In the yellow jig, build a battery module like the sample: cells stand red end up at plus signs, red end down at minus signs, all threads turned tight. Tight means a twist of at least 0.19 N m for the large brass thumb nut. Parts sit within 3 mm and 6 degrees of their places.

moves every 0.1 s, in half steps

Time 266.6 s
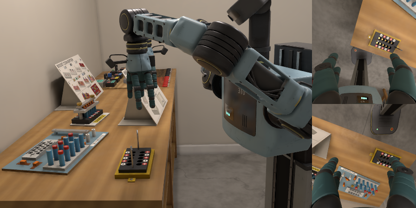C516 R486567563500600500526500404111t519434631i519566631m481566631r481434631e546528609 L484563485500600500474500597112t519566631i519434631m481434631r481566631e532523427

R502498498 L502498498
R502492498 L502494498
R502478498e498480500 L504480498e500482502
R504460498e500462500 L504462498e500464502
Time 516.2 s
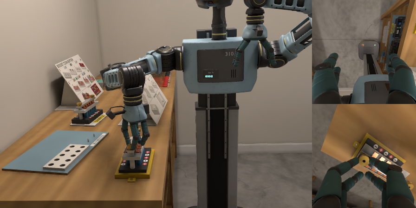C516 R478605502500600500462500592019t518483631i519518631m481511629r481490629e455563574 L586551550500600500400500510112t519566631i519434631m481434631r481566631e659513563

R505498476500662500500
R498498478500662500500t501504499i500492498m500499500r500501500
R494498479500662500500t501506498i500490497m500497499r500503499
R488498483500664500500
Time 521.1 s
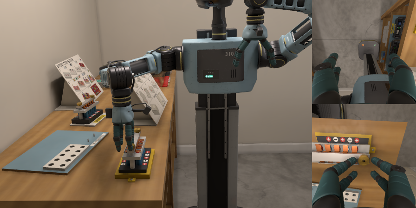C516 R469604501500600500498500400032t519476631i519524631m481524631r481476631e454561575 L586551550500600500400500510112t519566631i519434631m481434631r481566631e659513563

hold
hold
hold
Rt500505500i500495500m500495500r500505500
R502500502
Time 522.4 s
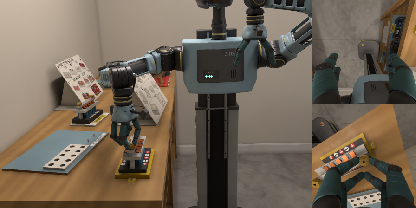C516 R470605503500600500439500421017t518483630i519517630m481506627r481494626e452561577 L586551550500600500400500510112t519566631i519434631m481434631r481566631e659513563

R518498518500642500500t500511496i500482493m500494498r500506498
R523498514500644500500t500510497i500484494m500495498r500504498
R523498508500644500500t500508497i500486495m500498499r500502499
R523498507500638500500t500506498i500489496m500501500r500499500
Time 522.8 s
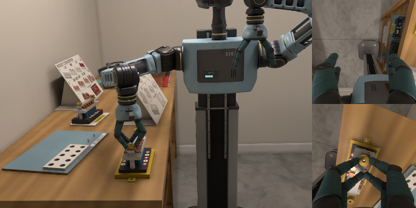C516 R473605505500600500401500487018t518483630i519517631m481506627r481493627e452563578 L586551550500600500400500510112t519566631i519434631m481434631r481566631e659513563

R518498504500600500500t500505499i500490497m500502501r500498501
R512498503500558498500i500491497m500502501r500498501
hold
Rt500505499i500492498m500502501r500498501
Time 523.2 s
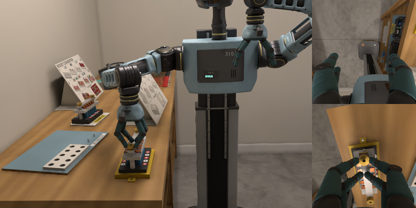C516 R474605505500600500402500522018t518483631i519518631m481508628r481491628e452563577 L586551550500600500400500510112t519566631i519434631m481434631r481566631e659513563

Rt500504499i500493498m500503501r500497501
Rt500503499i500494498m500504501r500496501
Rt500510496i500484494m500493497r500507497
R502500502t500520491i500469484m500477487r500523487
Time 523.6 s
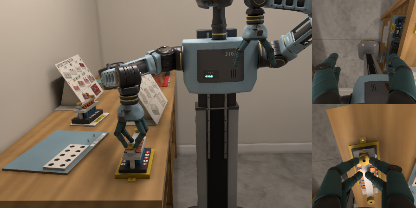C516 R474605505500600500402500522018t518484631i519518631m481507628r481492628e452563577 L586551550500600500400500510112t519566631i519434631m481434631r481566631e659513563

Rt500529484i500457470m500466475r500534475
Rt500529483i500456468m500470476
Rt500529483i500456468m500470476r500530476
hold
R504498502500510502500r500530477
R506498503500530500500
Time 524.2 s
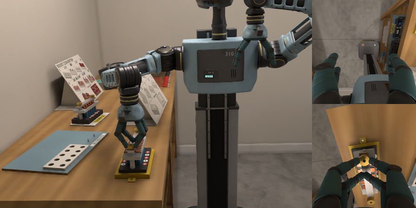C516 R475605505500600500403500523016t518485630i519517631m481505627r481495626e452563577 L586551550500600500400500510112t519566631i519434631m481434631r481566631e659513563

R510498499500562500500
R515498496500594500500
R517498492500618500500e512500485
R517498488500630500500e514498481
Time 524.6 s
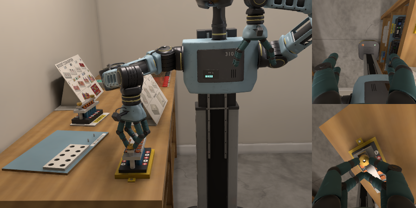C516 R476605504500600500421500561016t518485630i519517631m481505627r481495626e453564576 L586551550500600500400500510112t519566631i519434631m481434631r481566631e659513563

R516498486498634500500
R512498483498636500500
R508498483498638500500
R504498482500638500500
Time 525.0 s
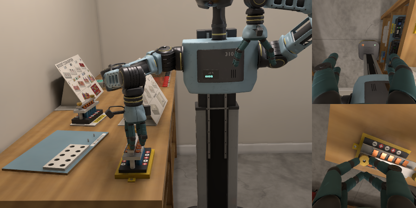C516 R478605501500600500483500599016t518485630i519517631m481505627r481495626e455564573 L586551550500600500400500510112t519566631i519434631m481434631r481566631e659513563

R502498484500626500500
R499498486500606500500
R497496490500588500500
R497496492500578500500
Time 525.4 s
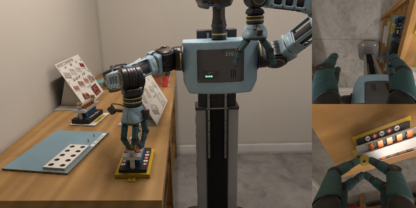C516 R477605498500600500544500590016t518485630i519517631m481505627r481495626e457564571 L586551550500600500400500510112t519566631i519434631m481434631r481566631e659513563

R497498494500570502500
R499498494500562502500
R498496496498548502500
hold
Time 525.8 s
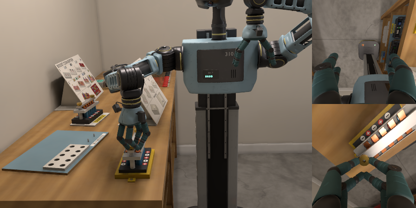C516 R476605497500600501573500569016t518485630i519517631m481505627r481495626e459564570 L586551550500600500400500510112t519566631i519434631m481434631r481566631e659513563

R502496500498514500500
hold
hold
Rt501529484i499456467
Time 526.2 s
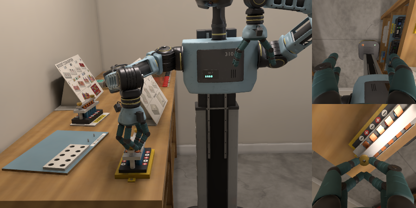C516 R476605497500600500577500564016t518485630i519517631m481505627r481495626e458565570 L585551550500600500400500510112t519566631i519434631m481434631r481566631e659513563

R504496500500504500500i499456467
R502498500500522500500i499456467
R498496498500540500500i499456467
R496496498500552500500i499456467
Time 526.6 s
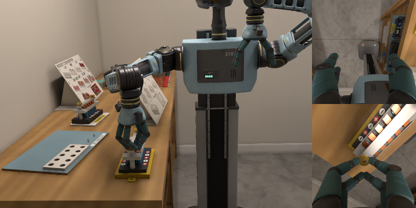C516 R476605497500600500582500557016t518485630i519517631m481505627r481495626e459565570 L586551550500600500400500510112t519566631i519434631m481434631r481566631e659513563

R496496498500552502500i499456467
R498496498500538502500i499456467
Ri499456467
Ri498456467
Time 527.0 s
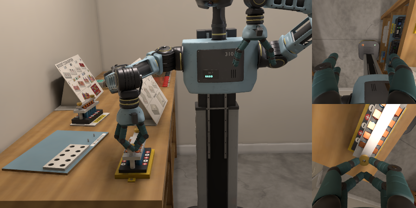C516 R475605496500600501593500537016t518485630i519517631m481505627r481495626e459565569 L586551550500600500400500510112t519566631i519434631m481434631r481566631e659513563

Ri498456467
Ri498456467
R504496500498500500500i498456467
Ri498456467
Ri498456467
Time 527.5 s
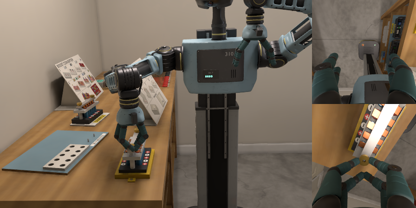C516 R475605496500600500593500536016t518485630i519517631m481505627r481495626e459565570 L586551550500600500400500510112t519566631i519434631m481434631r481566631e659513563

Ri498456467
R502498500500510500500i498456467
R500498500500524500500i498456467
R498496500500536500500i498456467
R498496500500542500500i498456467
